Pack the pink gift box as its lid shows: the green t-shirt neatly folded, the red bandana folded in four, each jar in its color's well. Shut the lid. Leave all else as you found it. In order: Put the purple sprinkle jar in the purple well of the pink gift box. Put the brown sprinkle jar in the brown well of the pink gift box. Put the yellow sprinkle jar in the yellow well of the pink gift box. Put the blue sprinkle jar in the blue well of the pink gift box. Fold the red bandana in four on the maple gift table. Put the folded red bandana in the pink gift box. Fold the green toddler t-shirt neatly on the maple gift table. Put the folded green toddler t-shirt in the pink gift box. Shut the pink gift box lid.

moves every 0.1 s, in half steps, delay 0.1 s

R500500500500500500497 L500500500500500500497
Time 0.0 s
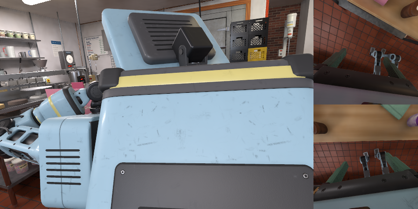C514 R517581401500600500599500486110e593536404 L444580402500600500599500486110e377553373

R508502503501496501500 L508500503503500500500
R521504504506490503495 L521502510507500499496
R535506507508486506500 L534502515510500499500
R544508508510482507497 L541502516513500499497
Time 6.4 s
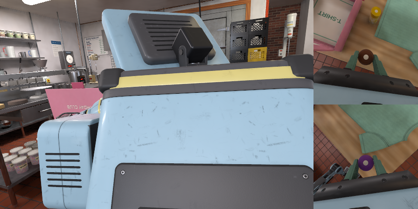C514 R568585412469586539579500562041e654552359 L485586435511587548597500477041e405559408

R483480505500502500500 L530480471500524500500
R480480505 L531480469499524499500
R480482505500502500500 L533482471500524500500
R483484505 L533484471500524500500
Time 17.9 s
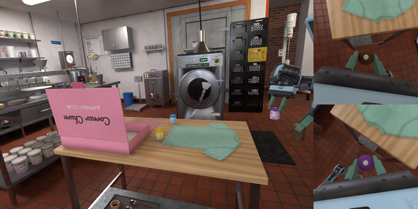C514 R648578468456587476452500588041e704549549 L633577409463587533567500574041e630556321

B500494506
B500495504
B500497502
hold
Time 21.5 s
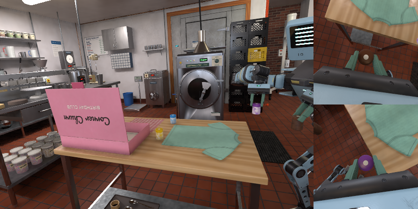C514 R637578493471587459418500557041e650549591 L649577433452587514528500596041e687556355

B500460534
B500460534
B500460534
B500460535
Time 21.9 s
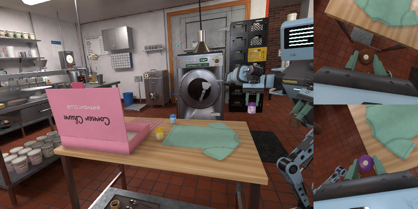C514 R633578498476587456413500549041e636549597 L652577440451587509518500598041e697556366

B499459535
B499459536
B500459536
B500459536
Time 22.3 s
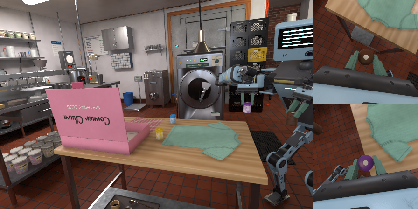C514 R628577503481587454407500538041e621549602 L654577448450587503506500600041e707556378

B500459535
B500458535
B500458536
B500459536
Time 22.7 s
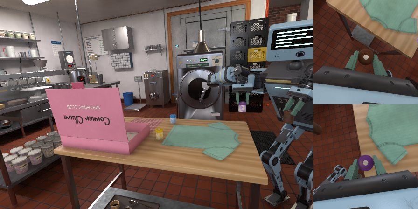C514 R624577507486587452404500529041e605549605 L654577454450587498496500600041e714556391

B500459535
B500459535
B500460535
B500460534
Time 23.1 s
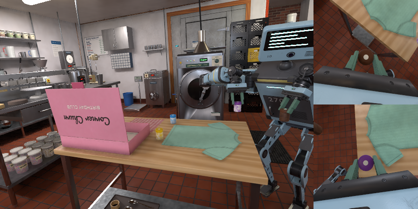C514 R618578511491587451402500518041e589549605 L654577461451587493485500599041e721556405

B500460534
B500461534
B500462534
B500462533
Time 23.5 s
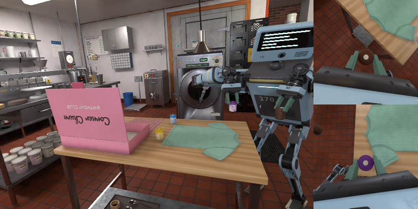C514 R612578513496587450400500508041e574549605 L653577468452587488475500597041e725556419

B500463532
B500463531
B499464531
B499465530
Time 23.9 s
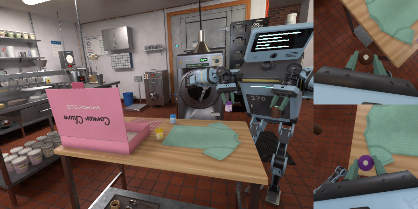C514 R607578516501587450400500499041e560549603 L652577474453587483466500594041e728556433

B500466529
B500467529
B500468528
B500469527
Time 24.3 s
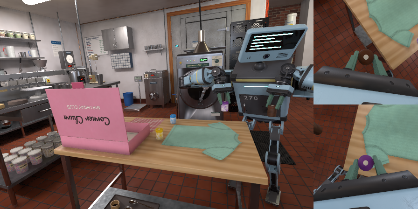C514 R602578517505587450401500490041e547549600 L650578480455587479458500591041e730556445

B500470526
B499471525
B499472524
B500473523
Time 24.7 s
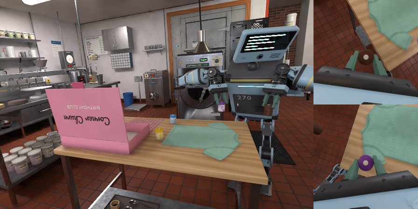C514 R597578518509587451402500482041e537549597 L648578485457587475451500587041e731556456

B500474522
B500476520
B499478519
B499479518
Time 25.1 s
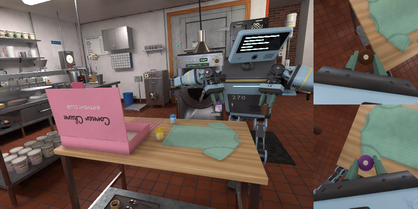C514 R592578519513587452403500475041e528549593 L646577489458587472445500583041e730556465

B500480518
B500481516
B500483515
B499484514
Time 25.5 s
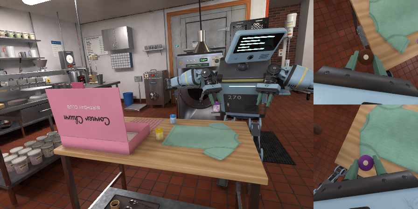C514 R590578519515587452404500471041e521549590 L644578492460587471441500581041e730556472

B499486513
B500487511
B500489509
B500490508
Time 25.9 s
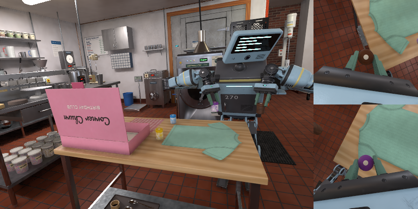C514 R588577519516587453406500467041e517549588 L643577494461587469438500579041e729556477

B500492507
B500494506
B500495504
B500496503
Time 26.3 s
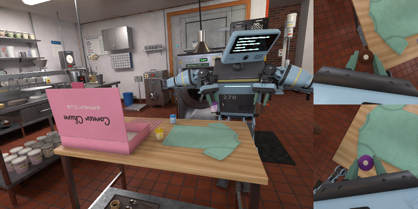C514 R586578519517587453406500465041e514549586 L642578495461587468437500577041e729556479

hold
hold
hold
hold
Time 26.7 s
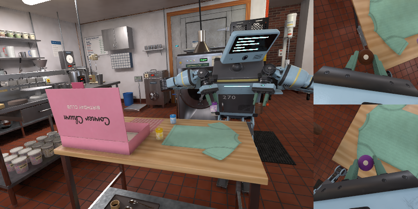C514 R586578519518587453406500465041e514549586 L642577495462587468436500577041e729556480

B500499500
B501497500
B501494500
B501492500
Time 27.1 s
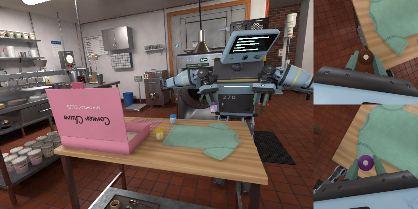C514 R585577519517587453406500465041e513549586 L642577495461587468436500577041e727556480

B502490501
B503489501
B503487500
B503484500
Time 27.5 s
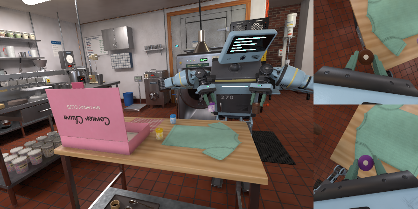C514 R581578520518587453406500465041e508549587 L637578496462587468436500577041e723556481

B504482500
B504481501
B504479501
B505477501
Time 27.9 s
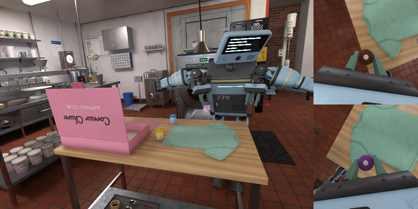C514 R573578521518587453406500465041e500549589 L629578498462587468436500577041e715556483

B505475500
B506473500
B506472501
B506470501
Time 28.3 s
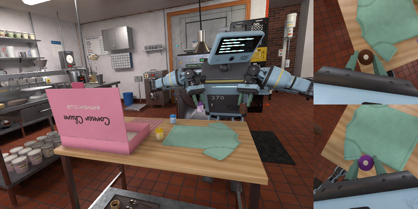C514 R562578524518587453406500465041e488549591 L619577500462587468436500577041e704556486

B506469501
B507468501
B507466501
B507465501
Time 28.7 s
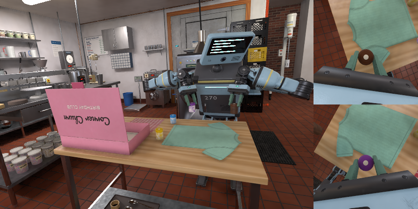C514 R547578526518587453407500464041e474549593 L603578503462587468436500577041e690556489

B508464501
B508463501
B508462501
B508462501
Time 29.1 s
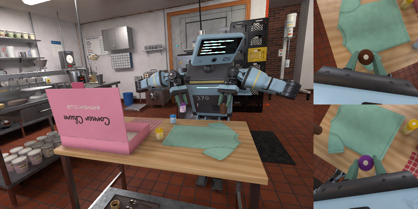C514 R533578529518587453407500464041e458549596 L590578506462587468436500577041e674556492

B508461501
B508460501
B509460501
B509459501
